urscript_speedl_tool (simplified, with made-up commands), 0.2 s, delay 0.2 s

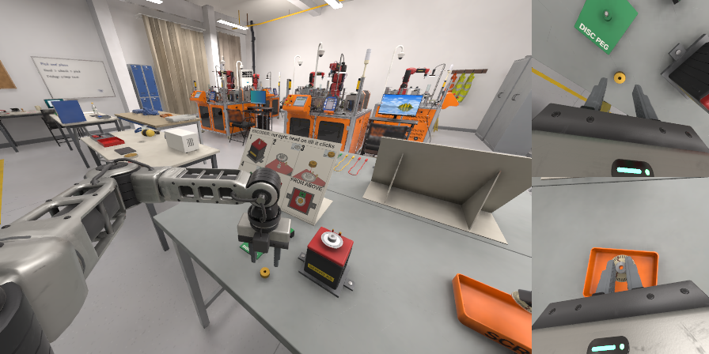R 517 361 189, 24 75 62, 94 -1 -35, 18. L -2 384 295, 1 100 2, 98 0 -21, 46. Base. Camera 1298, 0 47 88, 100 0 0

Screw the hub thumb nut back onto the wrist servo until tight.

right: speedl(in_tool([0.000, 0.000, 0.000, 0.00, 0.00, 0.00]), a=5)
right: rq_move(255)
left: speedl(in_tool([0.000, 0.000, 0.000, 0.00, 0.00, 0.00]), a=5)
left: rq_move(149)
set_base([0.000, 0.000, 0.00])
